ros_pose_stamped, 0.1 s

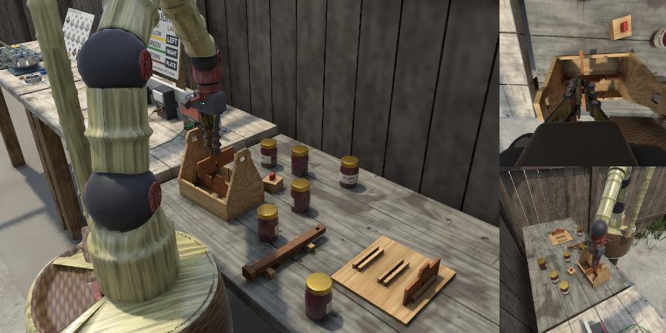R 337 484 159, 1 -1 -100, 39 -92 1, 5. Camera 14 -703 767, 30 82 -49, 93 -37 -5
pose: {position: {x: 0.3368, y: 0.4845, z: 0.1586}, orientation: {x: 0.980, y: 0.201, z: 0.002, w: 0.006}}
gripper: {position: 0.0049}

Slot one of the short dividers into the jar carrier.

pose: {position: {x: 0.3197, y: 0.4772, z: 0.1480}, orientation: {x: 0.980, y: 0.201, z: -0.001, w: 0.004}}
gripper: {position: 0.0000}
